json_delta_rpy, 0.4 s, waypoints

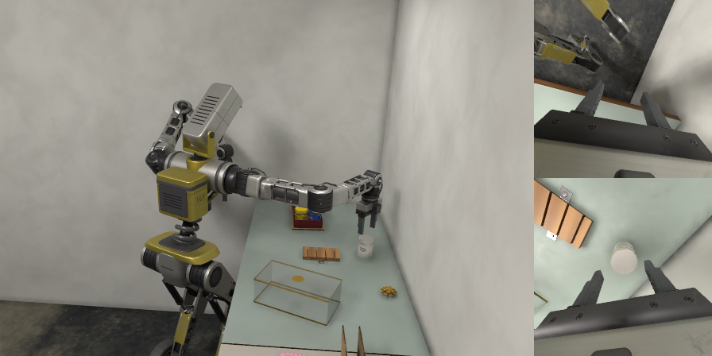R 315 -614 126, 0 0 -100, 96 -27 0, 72. L 270 40 133, 0 0 -100, 86 51 0, 65. Base. Camera -1293 -1074 938, 81 47 -35, 50 -86 2

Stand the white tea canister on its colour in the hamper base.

{"right": {"position": {"x": 1.3, "y": -0.7, "z": -55.6}, "rotation": {"roll": -0.5, "pitch": 0.1, "yaw": 0.5}}}
